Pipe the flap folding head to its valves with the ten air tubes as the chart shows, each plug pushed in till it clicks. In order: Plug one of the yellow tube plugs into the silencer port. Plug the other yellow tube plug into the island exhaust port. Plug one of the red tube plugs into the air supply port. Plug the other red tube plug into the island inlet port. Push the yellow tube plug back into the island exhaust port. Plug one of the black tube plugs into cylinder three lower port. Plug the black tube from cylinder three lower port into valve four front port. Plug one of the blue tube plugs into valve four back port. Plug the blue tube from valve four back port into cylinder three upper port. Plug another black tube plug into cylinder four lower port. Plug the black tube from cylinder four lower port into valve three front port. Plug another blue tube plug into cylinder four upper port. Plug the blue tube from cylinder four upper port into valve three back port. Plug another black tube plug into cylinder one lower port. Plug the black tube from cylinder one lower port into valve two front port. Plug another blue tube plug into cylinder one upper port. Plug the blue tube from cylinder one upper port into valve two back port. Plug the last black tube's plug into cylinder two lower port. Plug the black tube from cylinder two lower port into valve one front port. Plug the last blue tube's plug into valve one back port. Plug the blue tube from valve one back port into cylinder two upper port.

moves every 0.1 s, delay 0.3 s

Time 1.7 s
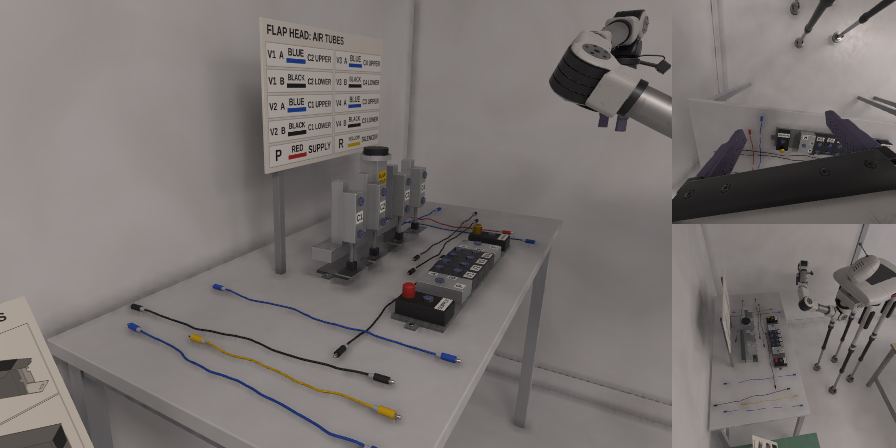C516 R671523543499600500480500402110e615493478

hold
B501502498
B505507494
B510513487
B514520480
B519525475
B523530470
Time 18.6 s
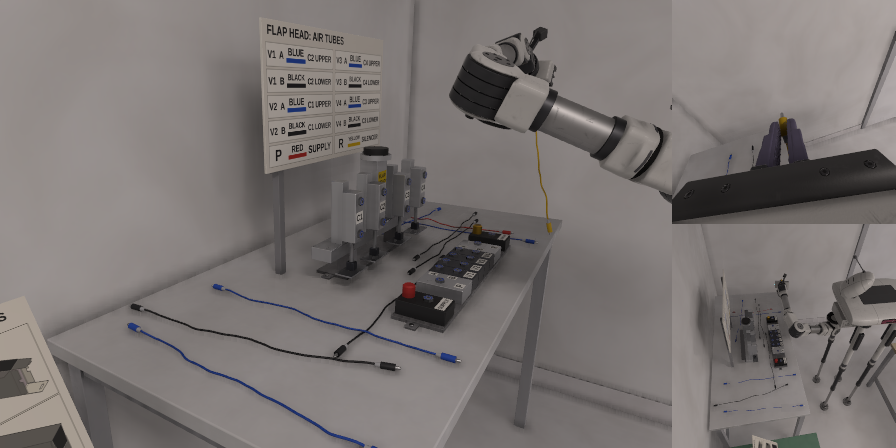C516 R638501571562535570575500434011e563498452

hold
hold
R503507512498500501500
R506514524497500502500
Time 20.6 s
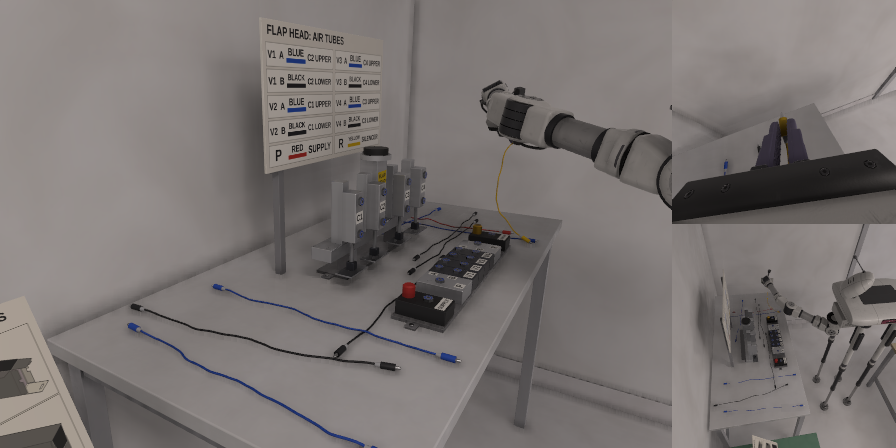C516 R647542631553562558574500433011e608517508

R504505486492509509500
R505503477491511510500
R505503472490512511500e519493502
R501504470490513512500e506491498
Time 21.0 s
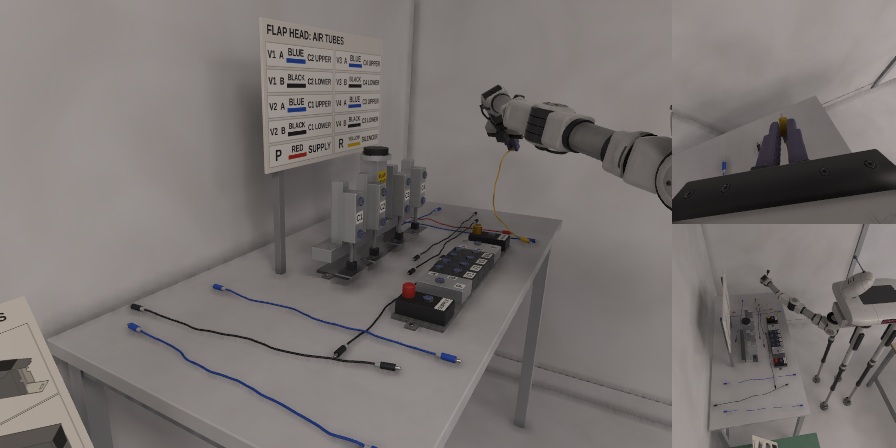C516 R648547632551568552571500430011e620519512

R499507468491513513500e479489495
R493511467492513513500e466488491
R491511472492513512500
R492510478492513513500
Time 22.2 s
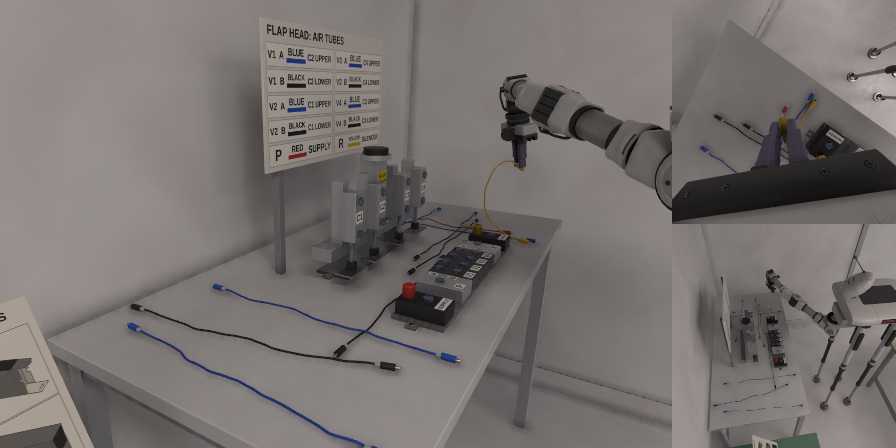C516 R642557602515599504523500403011e621510511

R485512481499513515500
R485511482500512515500
R485511482500512515500
R485511482501512514500e482495490
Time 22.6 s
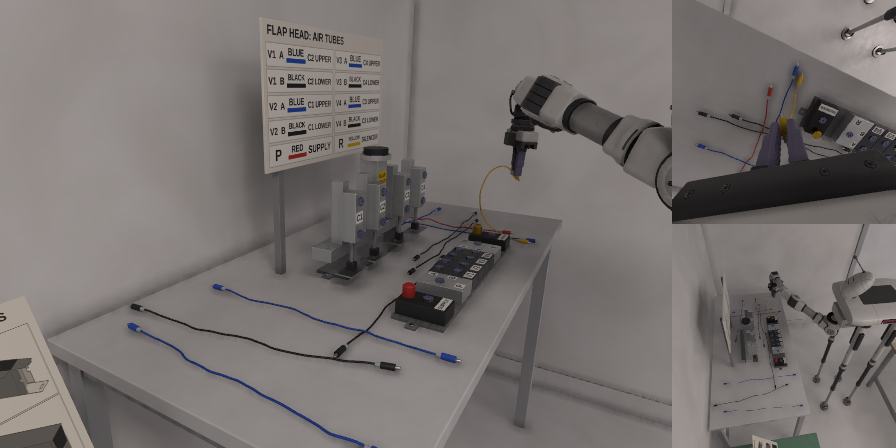C516 R635563593491600501502501400011e611504506

R486512483502513514500e478503491
R485511483503513514500e477505491
R486510484504512514500e479505491
R486510484504512514500e480505490
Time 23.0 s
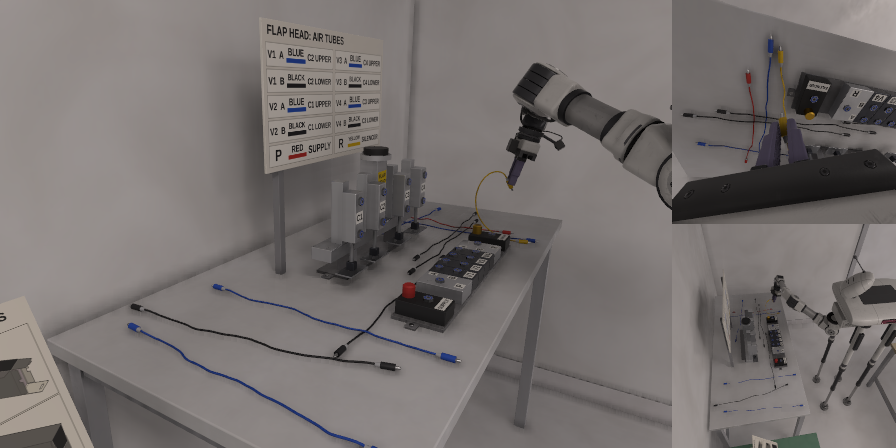C516 R628568585470595506483500401011e603501501

R487510484504512514500e481505490
R487510485505512514500e483501489
R489510487506512514500e483505490
R490512489506512512500e485508492
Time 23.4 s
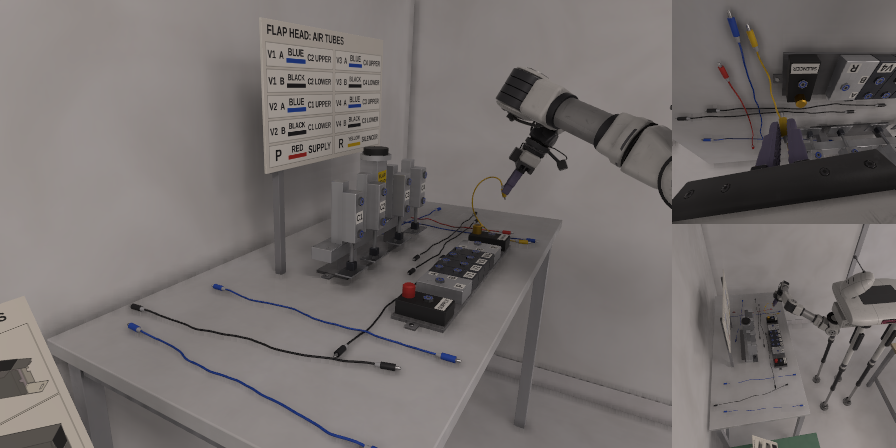C516 R623572579454587517467501406011e596503498

R492518491504508508500e489509495
R494524493502503504500
R498524496
R500519498
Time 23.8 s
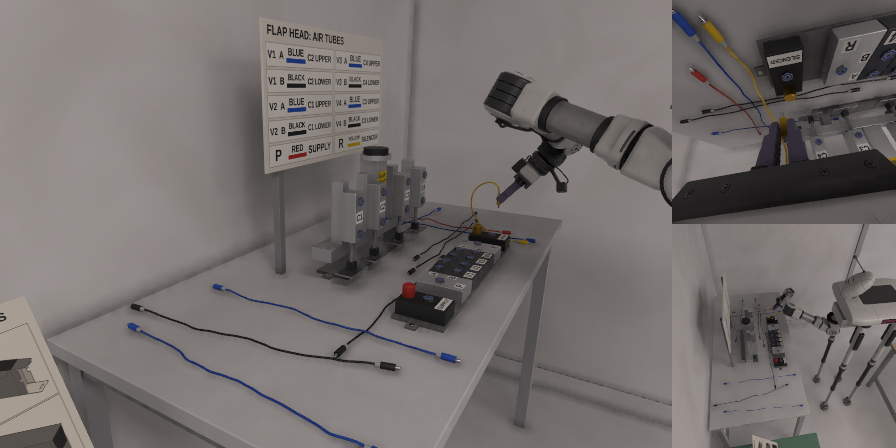C516 R617578573442574535449500414011e588506493

R500510500
R500503500
hold
hold
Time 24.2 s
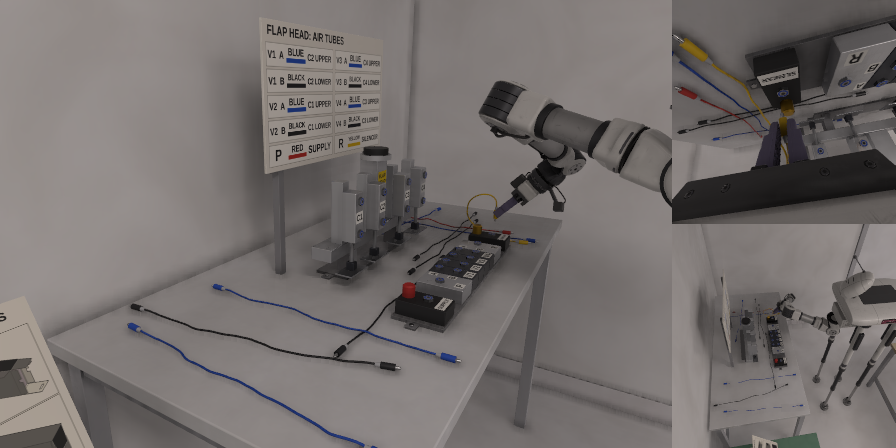C516 R616587571441572536448500415011e588510494

hold
hold
hold
R498504499501501501500
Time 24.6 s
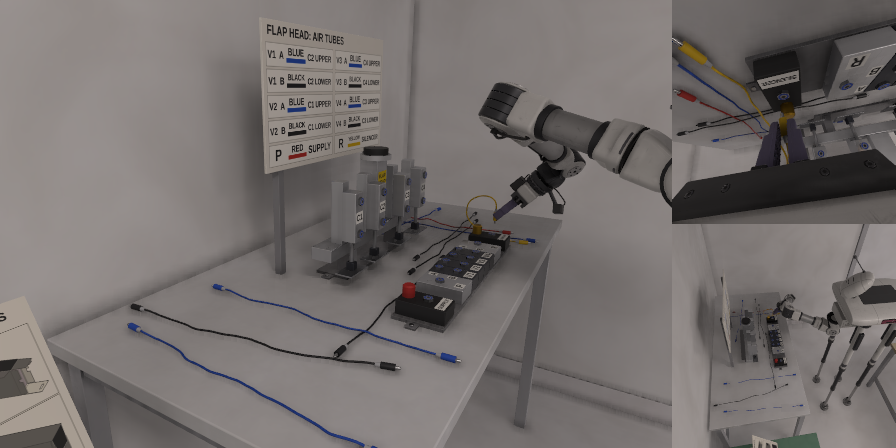C516 R616587571441572536448500415011e588510494

R497509498501501502500
R496512498500500502500
R497513498500500502500
R498511499
R499509499
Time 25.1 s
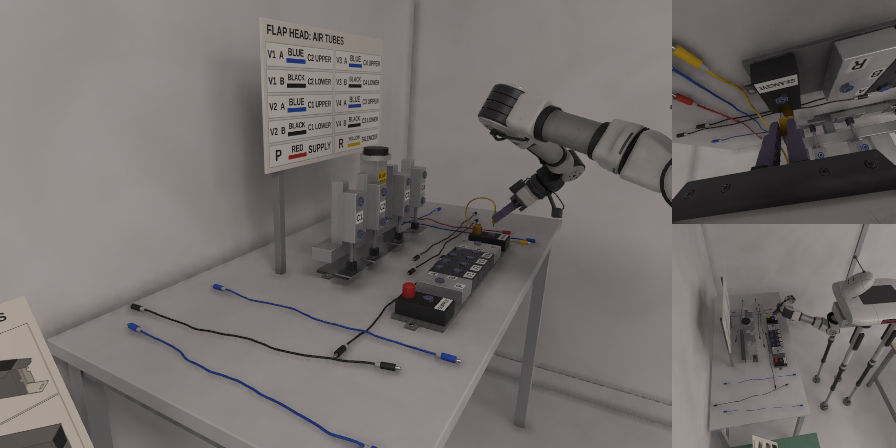C516 R615589571440571537447500415011e588511494

R500508500
R500507500
R500505500
hold
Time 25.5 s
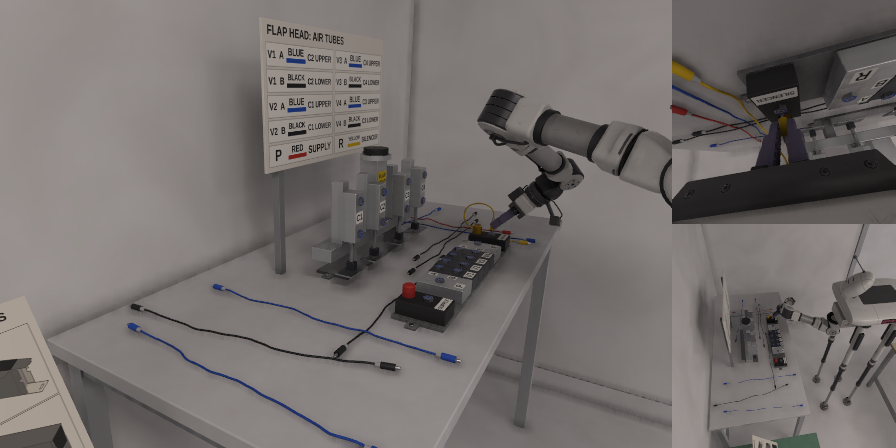C516 R614594570439570538447499415011e588514496

hold
R500505500
R500507500
R500509500
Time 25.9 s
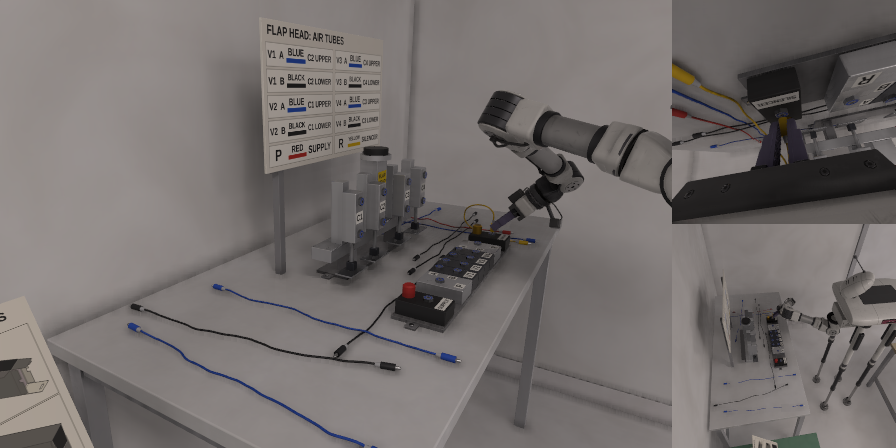C516 R614595570439569538447499415011e588514496

R500511500
R500510500
R500509500
hold
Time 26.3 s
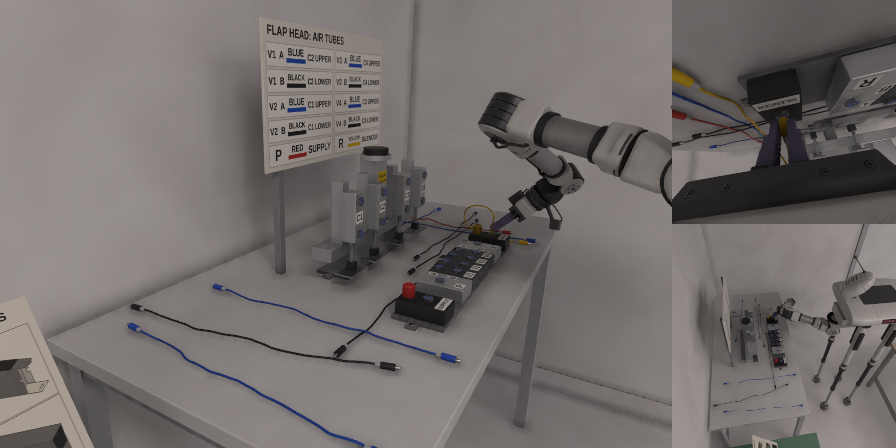C516 R614596570438569538447499415011e589515496

R500508500
R500505500
R500502500
R500500500
R500498500
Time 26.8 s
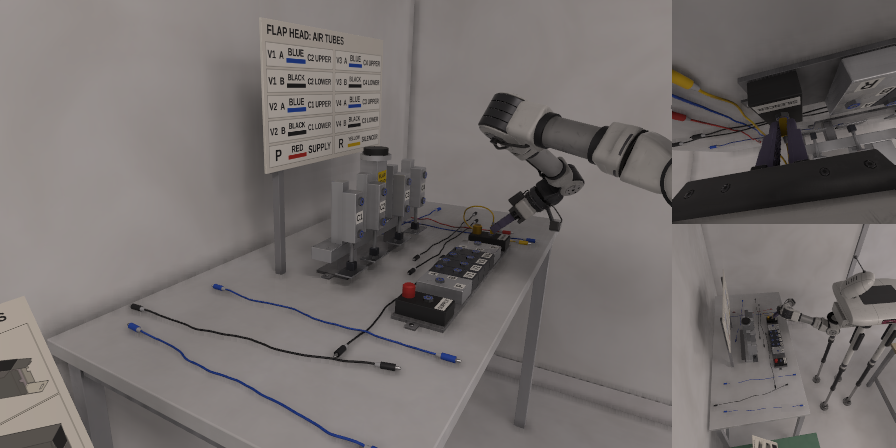C516 R614596570438569538447499415011e589515496

hold
hold
R500499500500500500518
R500500500
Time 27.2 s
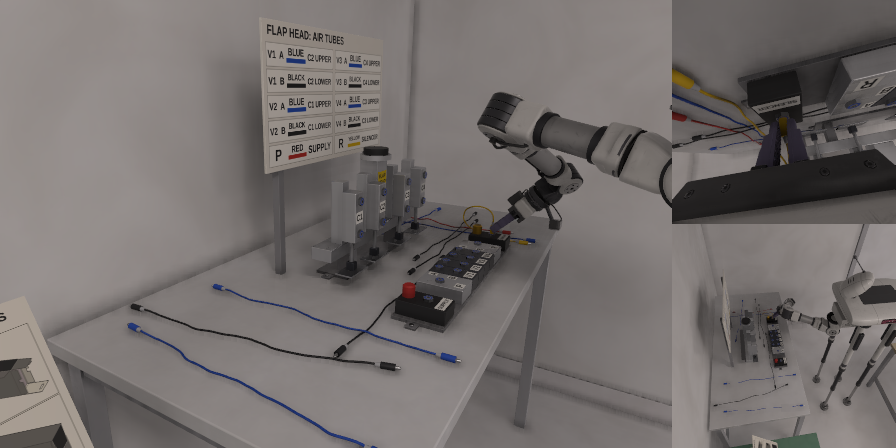C516 R614596570439570537447499415011e588515496

hold
hold
hold
hold
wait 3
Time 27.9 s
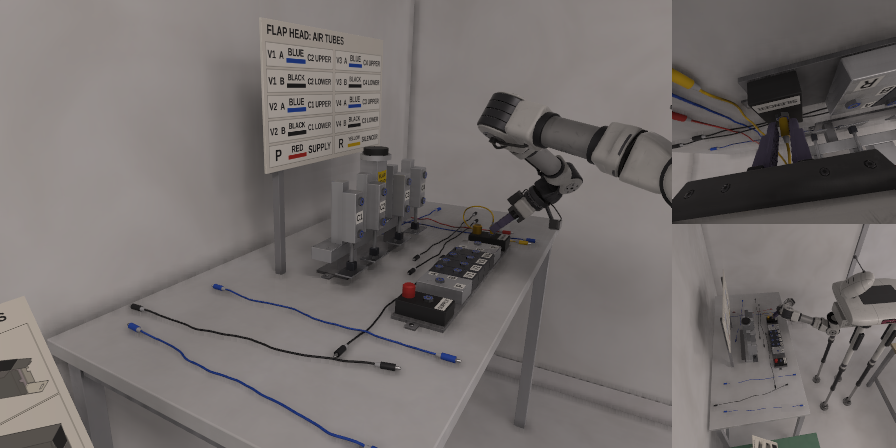C516 R614596570439570537447499415029e588515496

R507497495
R514492491
R518481489497499495500
R518470489493498489500
R514462492491498486500
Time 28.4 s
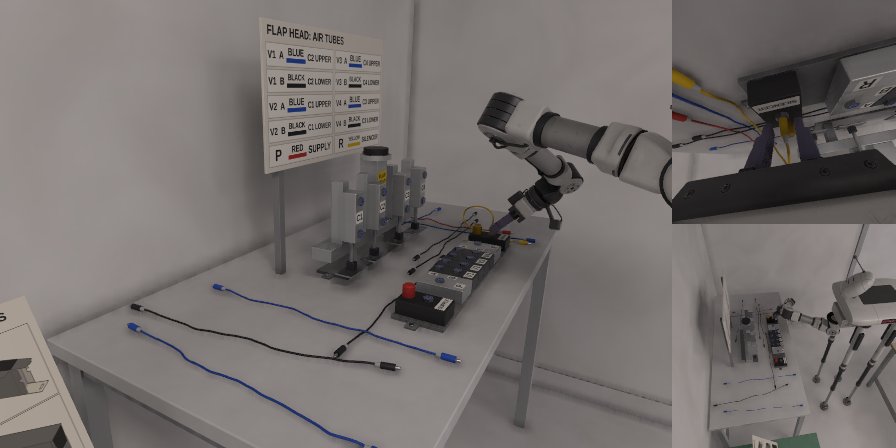C516 R616595569439570537447499415029e589514496

R511459497491499484500
R508457501491498483500
R505456504490498483500
R504457505490499484500
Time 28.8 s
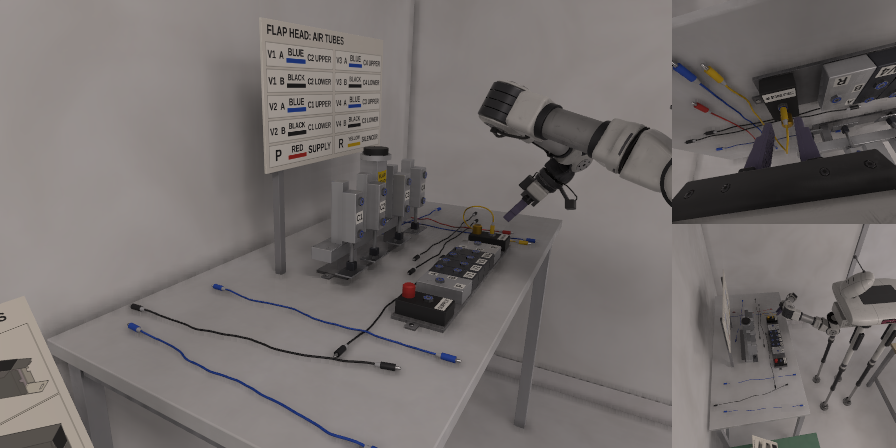C516 R623582565451582529448499414029e586506491

R504458505491499484500
R504462505491498484500
R504466507491498484500
R506470514491498484500
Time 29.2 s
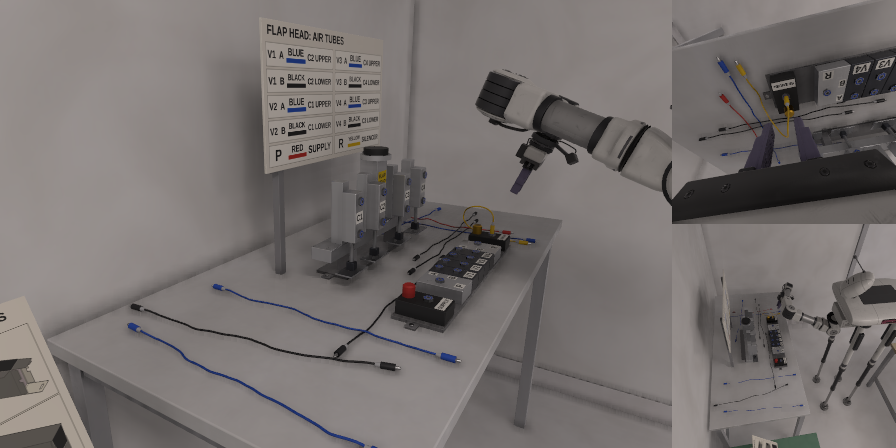C516 R626563566472595515450499413029e584503488

R507476522492499485500
R507498525493499486500
R506521523493499486500
R505532516492498485500
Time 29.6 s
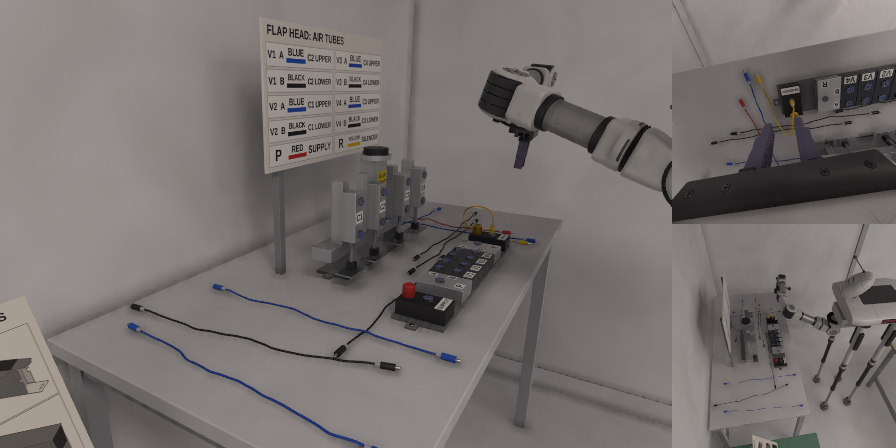C516 R628548571496600502452499412029e589504493

R505533509492498484500
R505535505492498484500
R505539504492498484500
R505543505492498484500
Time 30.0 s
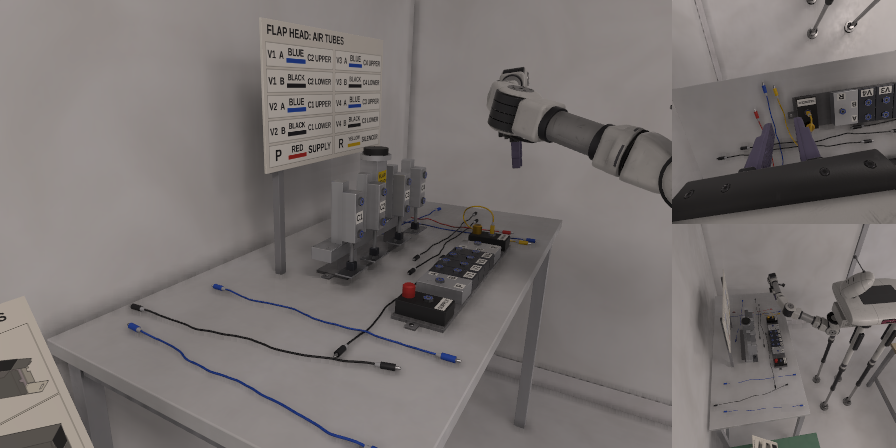C516 R631556579518598490454499411029e594516500

R505544505492499483500
R505542503493499483500
R505540502493498485500
R505538501495499490500
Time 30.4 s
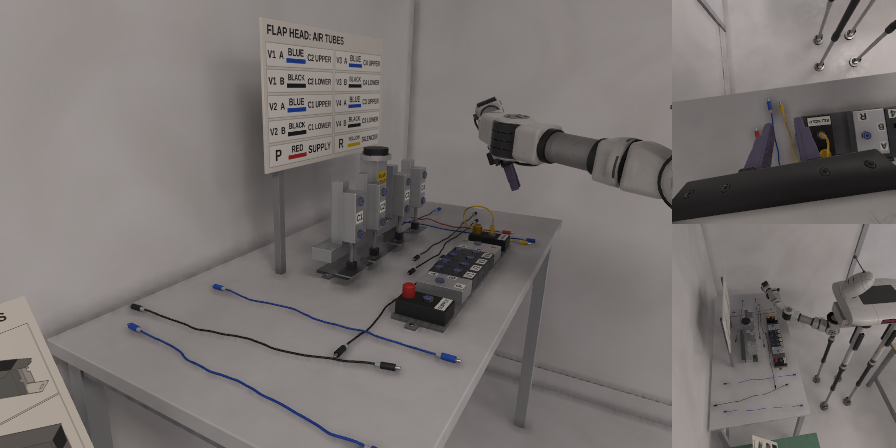C516 R633574582542588479456499410029e599531505

R507536499
R506530498
R504522498
R502512499
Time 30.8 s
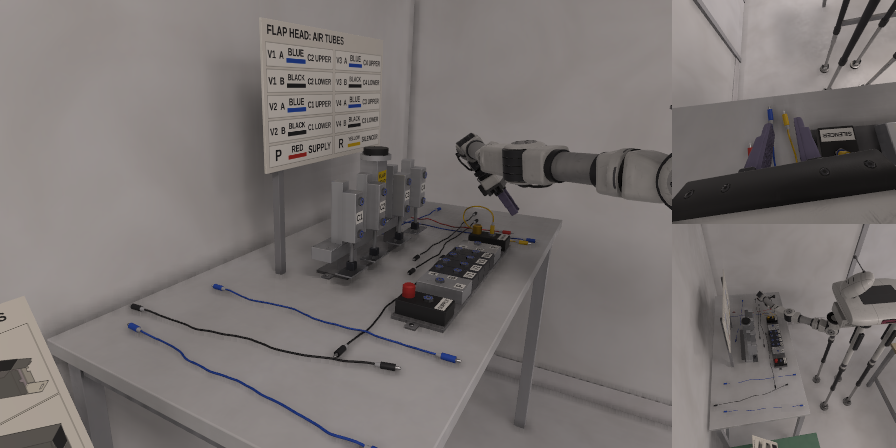C516 R635589582558577472457500410029e607540508

hold
hold
hold
hold
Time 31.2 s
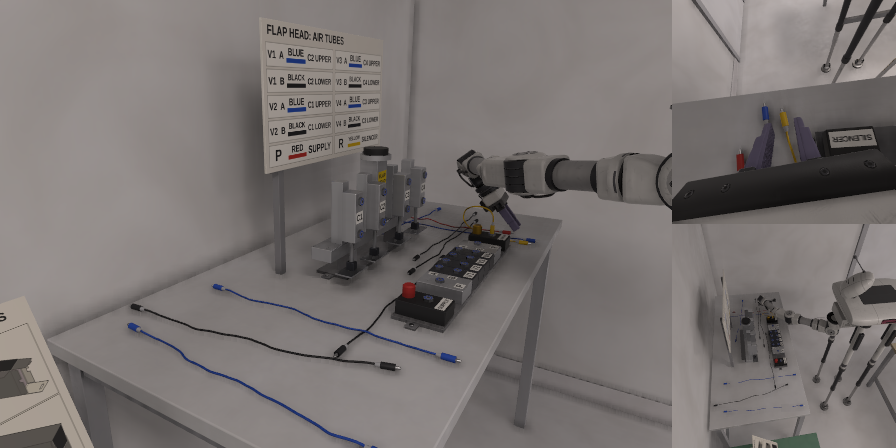C516 R637599582558577472457500410029e607545508

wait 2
R507507497499498496490
R514515495497497493500
R513520495497498493500
R509520497498498495500
R504517498
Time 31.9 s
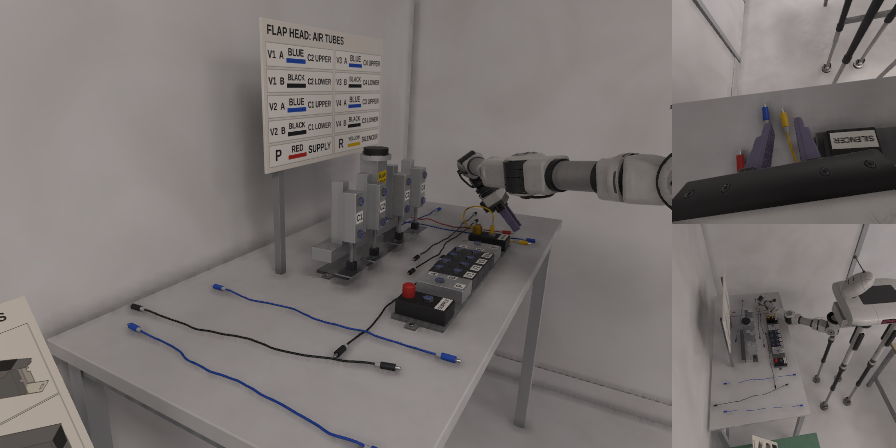C516 R639601581561574472459500409029e606548507

R501512499499500499500
R500506500
R500502500500500500500
hold
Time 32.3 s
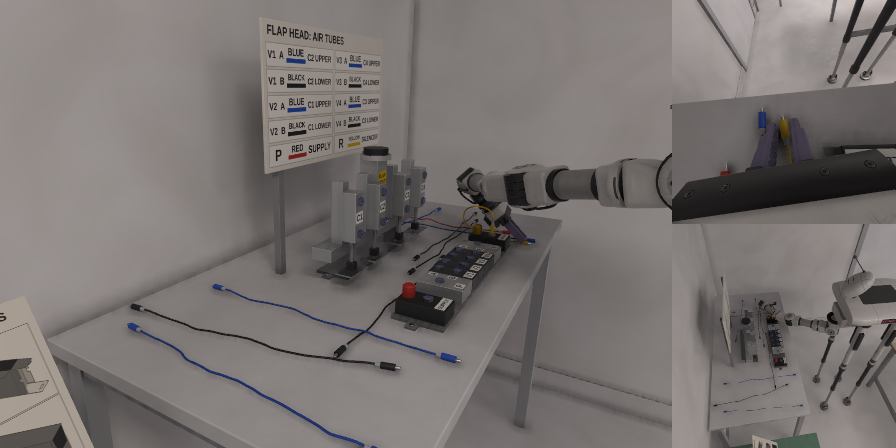C516 R642608579566570472461500408019e610553507

hold
hold
R501502501500500500482
hold
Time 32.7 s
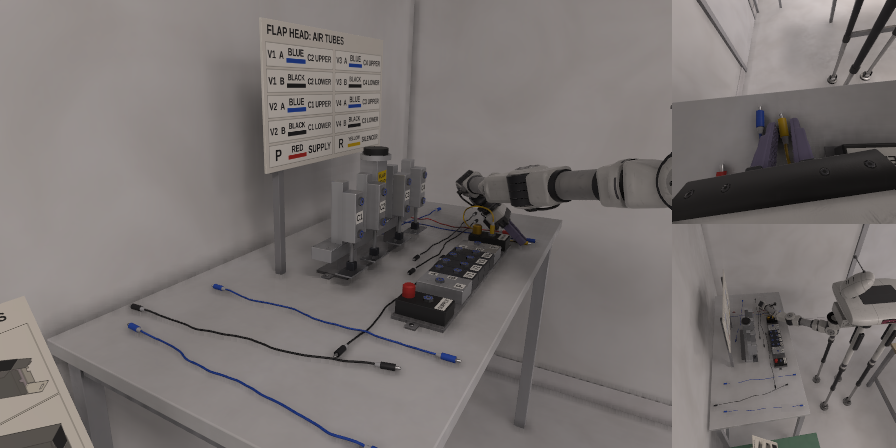C516 R642609579566569471460500408019e610553507

hold
hold
R500501500
hold
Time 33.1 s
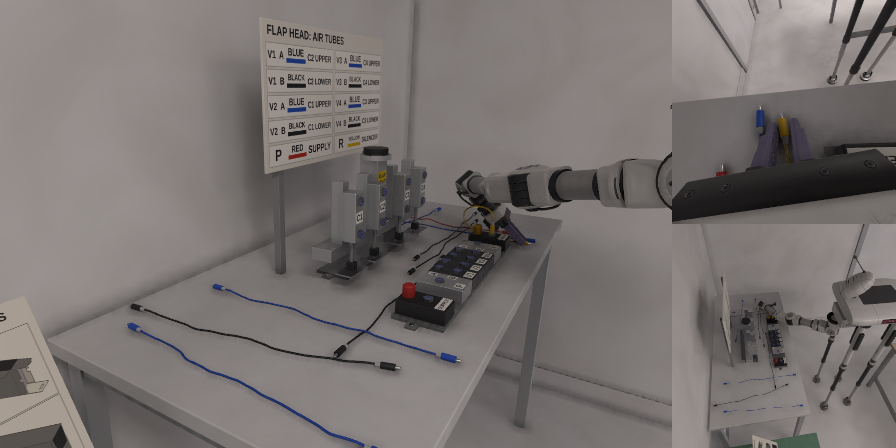C516 R642609579567569471460500408018e611553508

R500500500
R501490500
R501477500
R499461500
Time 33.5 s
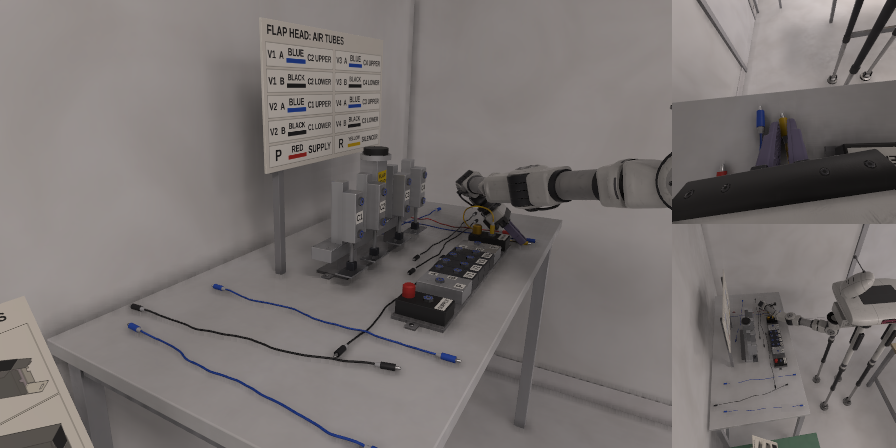C516 R642609580567569471460500408011e610553507

R499454500
R500469500
R500489500
hold
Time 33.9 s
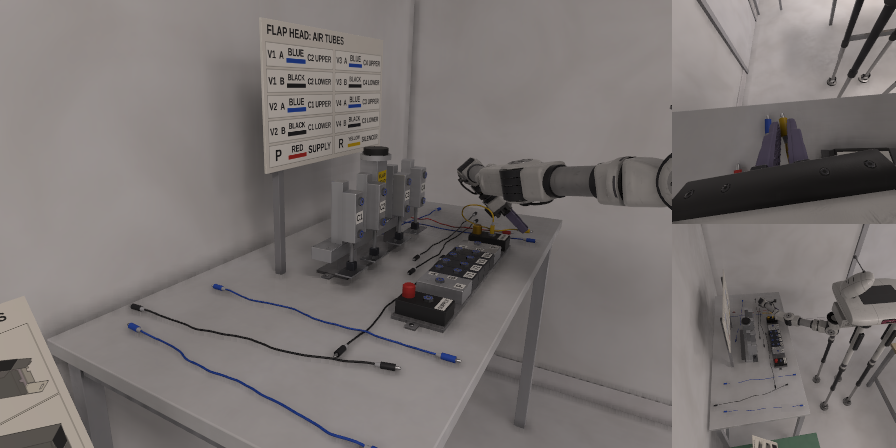C516 R642594580566569472461500408011e604547506

hold
hold
hold
hold
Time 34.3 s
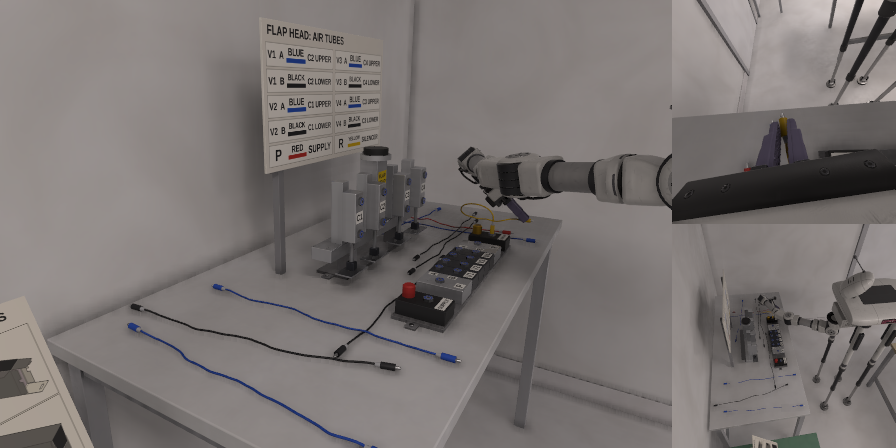C516 R642591580566569471460500408011e603546506

R498490499502500504500
R495479497504501509500
R491469494506502513500
R489463494507502515500
R488460494507502516500
R489459494507502516500
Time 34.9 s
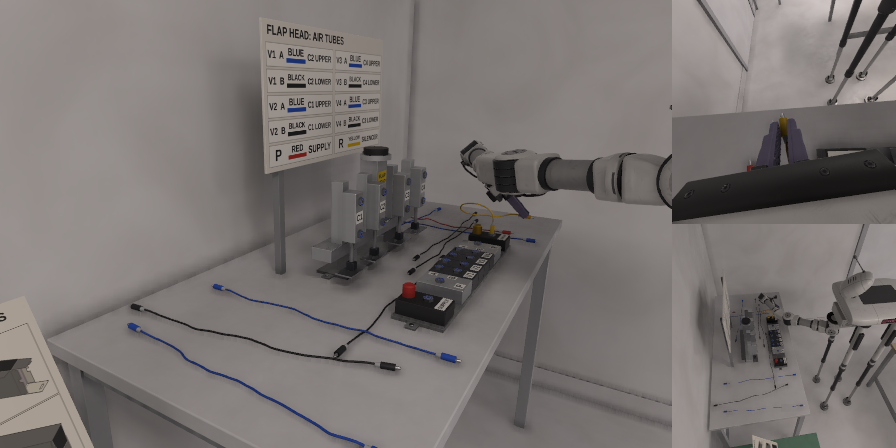C516 R640586579560576474460500409011e596540503

R489460494507501516500
R488462494507501517500
R487465493507502517500
R486468491508502516500
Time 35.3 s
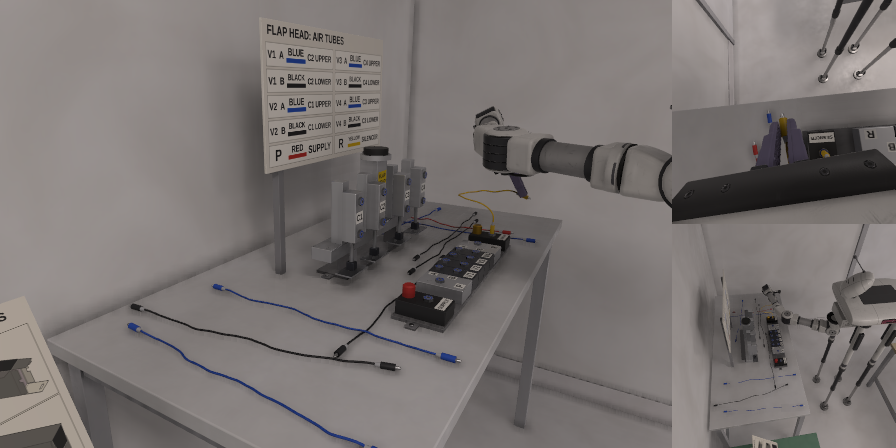C516 R636568576539590482457501410011e590525499

R483470489508502516500
R480473487508502516500
R475479482508502516500
R470486476508502516500
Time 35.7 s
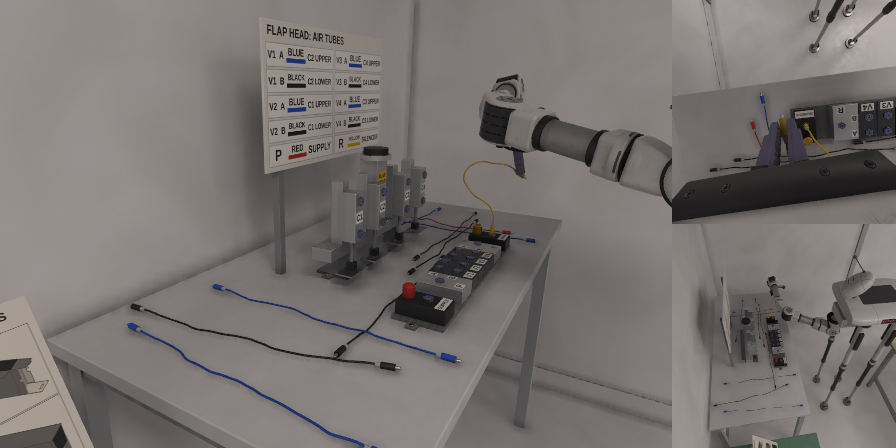C516 R630554573515599493455500411011e586511493

R468497474508502516500
R470508475508502515500
R474518479508501515500
R478523484508501516500
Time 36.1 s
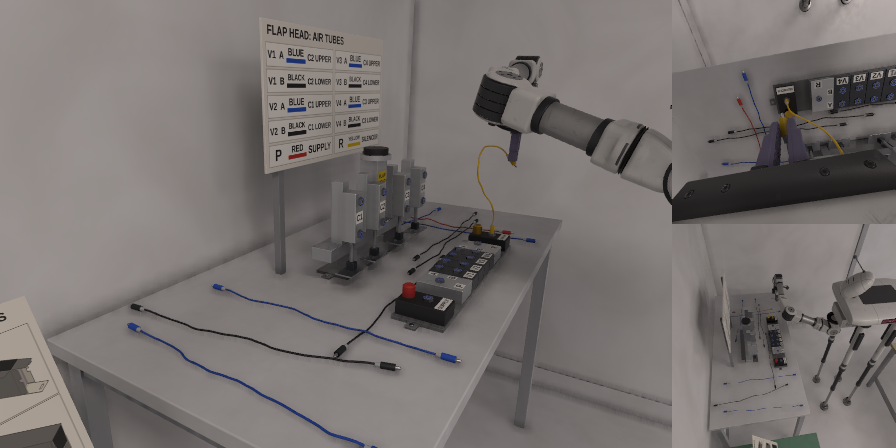C516 R620546565493600504453500412011e580503485

R482528488508502516500
R484532490508502516500e489514492
R485535491509502516500e490519496
R486538491509502515500e494513498
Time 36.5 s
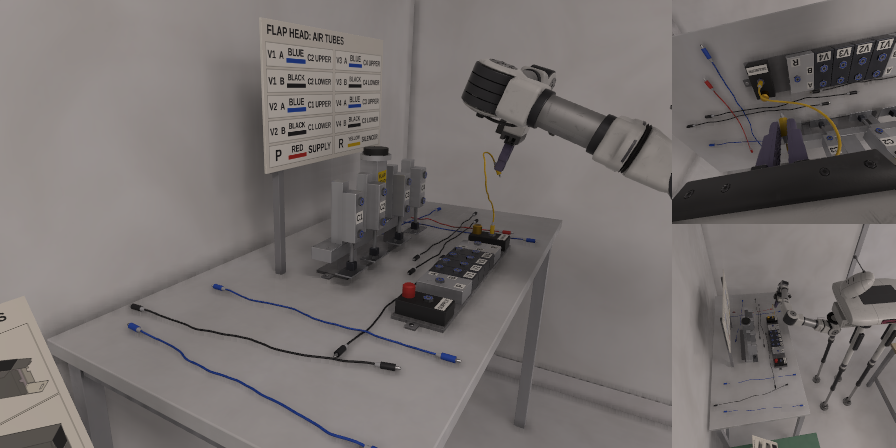C516 R607554556468593518450500413011e572499471

R488536492509502515500e498508502
R491535493508501513500
R494533496505501508500
R497530498
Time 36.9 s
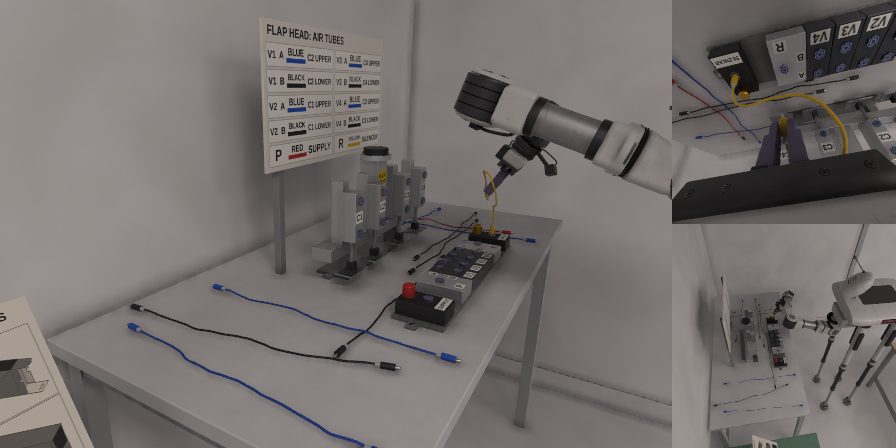C516 R601570552448580531448499415011e568506471

R499524499
R500518499
R500509499
R500503500
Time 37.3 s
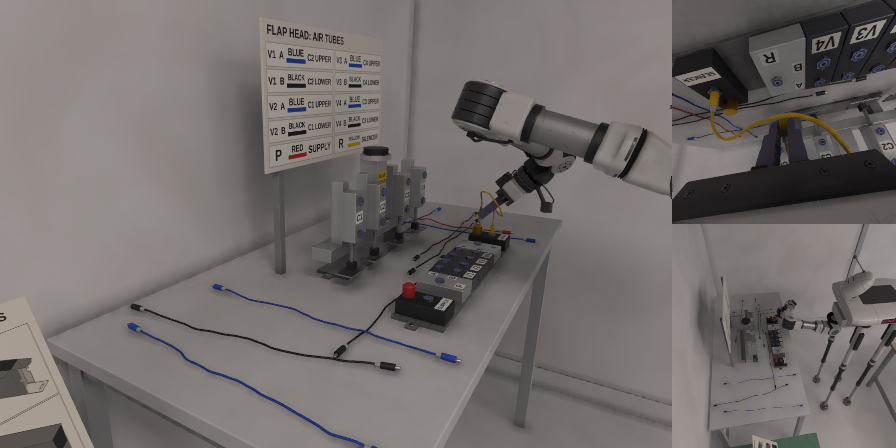C516 R598583550441572537447500415011e568511473

hold
hold
hold
hold
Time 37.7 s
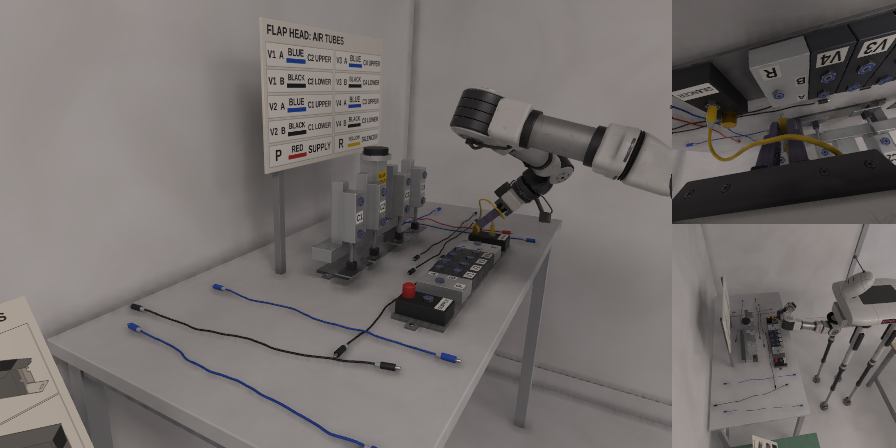C516 R598587550441572537447500415011e568512474

hold
R500505500
R500510499
R500513499
R500512500
R500511500
R500509500
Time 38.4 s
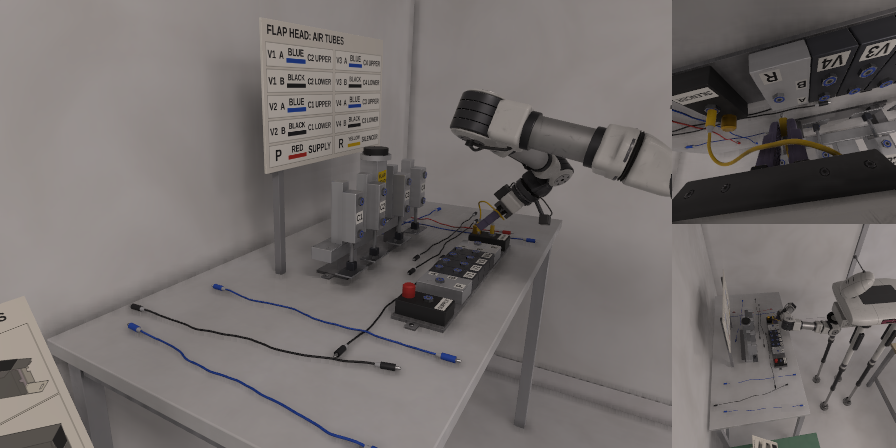C516 R598590550441572536447499415011e568514475

R500508500
R500507500
R500504499499500500500
hold
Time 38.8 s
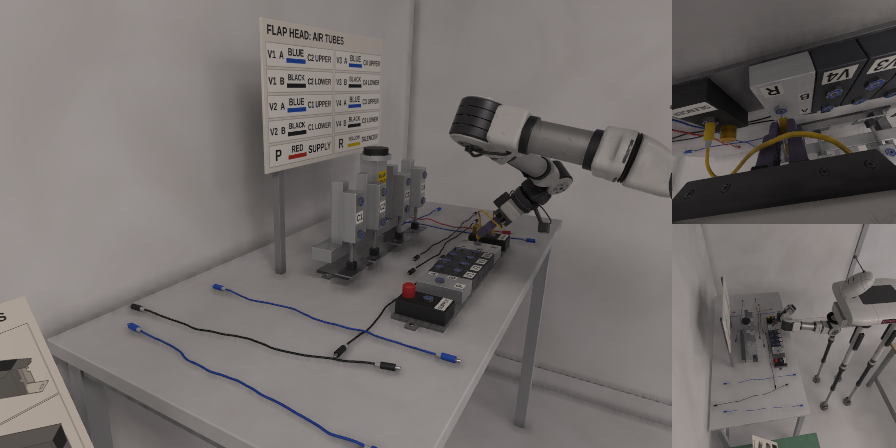C516 R598594550441572537447500415011e569517476

hold
R500505499
R500508499
R500509499
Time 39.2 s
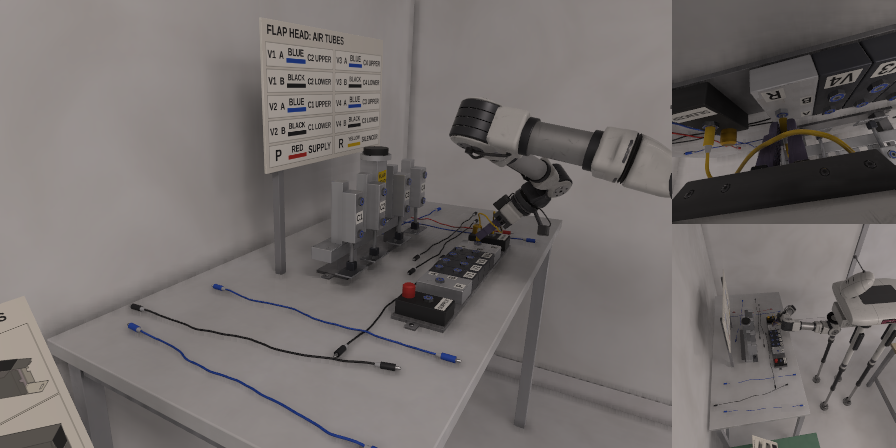C516 R598595550441572537447499415011e569517476

R500511499
R500510499
R500509499
hold
